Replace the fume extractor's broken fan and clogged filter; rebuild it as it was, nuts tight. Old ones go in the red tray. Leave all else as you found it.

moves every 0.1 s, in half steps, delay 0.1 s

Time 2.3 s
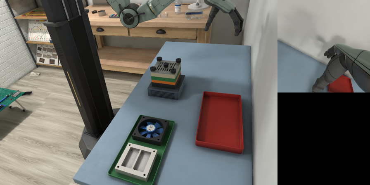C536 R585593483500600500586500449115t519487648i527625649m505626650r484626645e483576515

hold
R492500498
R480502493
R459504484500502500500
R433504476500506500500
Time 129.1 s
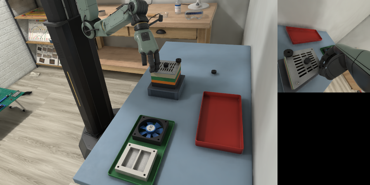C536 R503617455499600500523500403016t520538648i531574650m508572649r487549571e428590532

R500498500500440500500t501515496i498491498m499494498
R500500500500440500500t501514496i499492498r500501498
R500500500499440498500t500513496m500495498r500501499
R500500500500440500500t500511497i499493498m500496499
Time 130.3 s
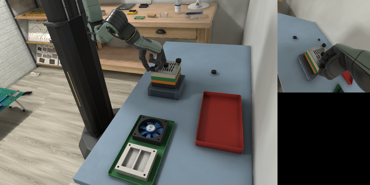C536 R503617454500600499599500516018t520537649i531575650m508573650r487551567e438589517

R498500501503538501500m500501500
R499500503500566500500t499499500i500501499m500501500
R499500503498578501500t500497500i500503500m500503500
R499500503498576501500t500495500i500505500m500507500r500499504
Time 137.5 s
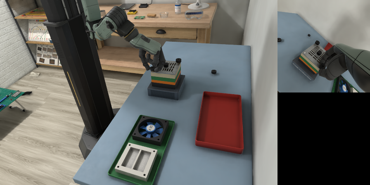C536 R502617454500600501595500469020t519536648i531575650m508576650r487552567e433590528

R501500502498562501500t500497500i500504500m500504500
R501500502498560501500i500504500r500499501
R501500502498560501500r500498506
R500500500498560501500t501499500i499501500m500501500r500497508
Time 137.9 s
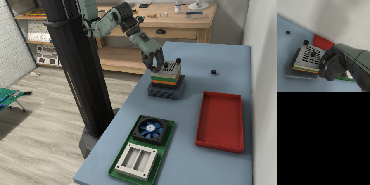C536 R502616455500600501570501428027t519533648i531579650m508579650r487552567e427590535

R500502500500560500500r500498508
R501502502500562500500r500499506
R503500501500564500500t500502500i500498500m500497500r500500505
R503500501500570500500t500504500i500495500m500495500
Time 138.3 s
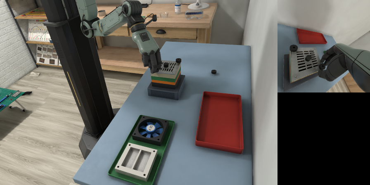C536 R502617455500600500530500404029t520532648i531580650m508580650r487548577e427590533

R502500499501570502500m500495500r500500501
R502500499501560502500t500503500i500495500m500496500
R503500501501542502500t500499500i500500499m500500499
R501500502501504502500t501511497i499496499m500495498r500500498
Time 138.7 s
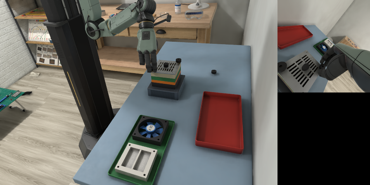C536 R503616455501600499480500402021t519535649i531575650m508575650r487548580e435590527

R498500501501468502500t503524492i498490497m499489495r500500496
R498500501501442502500t503530489i498486496m499485494
R498500501500430500500t502526491i499489496m499487495r500500496
R497500499500428500500t501527489i499487495m500487494r500500497
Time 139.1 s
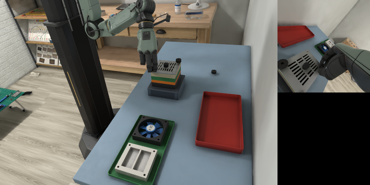C536 R503617455500600500497500400015t521539648i530573649m507574649r487548576e432590529

R497500499500432500500t501530488i498485495m500484493r500500497
R499500498499436498500t501527490i498487496m500486494r500501497
R499500498501438497500t500525491i498488496m499487495r500501497
R497500499502438499500t500521493i498491497m500489496r500501497
